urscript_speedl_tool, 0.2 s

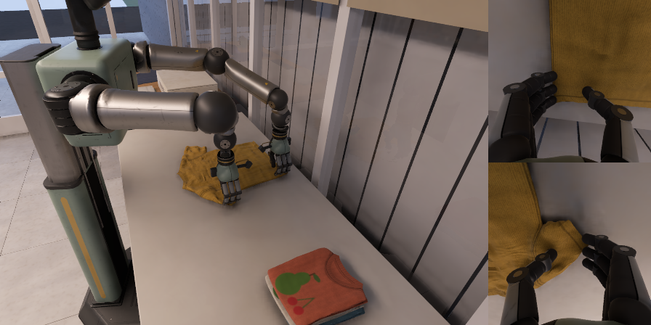R -55 721 872, 2 100 -3, 42 -3 -91, 40, tips 0 -29 145, 23 28 146, 0 28 146, -23 28 147. L 146 722 1056, 1 100 -2, -45 2 89, 40, tips 0 30 145, 23 -28 146, 0 -28 146, -23 -28 146. Base. Camera 754, 0 55 83, 100 -1 0

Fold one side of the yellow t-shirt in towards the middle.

speedl(in_tool([-0.002, -0.018, 0.029, 0.00, 0.00, 0.00]), a=5) # right
rq_move(175) # right
set_thumb([0.000, 0.000, 0.000]) # right
set_index([0.000, 0.000, 0.000]) # right
set_middle([0.000, 0.000, 0.000]) # right
set_ring([0.000, 0.000, 0.000]) # right
speedl(in_tool([-0.007, 0.003, 0.029, 0.00, 0.00, 0.00]), a=5) # left
rq_move(174) # left
set_thumb([0.000, 0.000, 0.000]) # left
set_index([0.000, 0.000, 0.000]) # left
set_middle([0.000, 0.000, 0.000]) # left
set_ring([0.000, 0.000, 0.000]) # left
set_base([0.000, 0.000, 0.00])
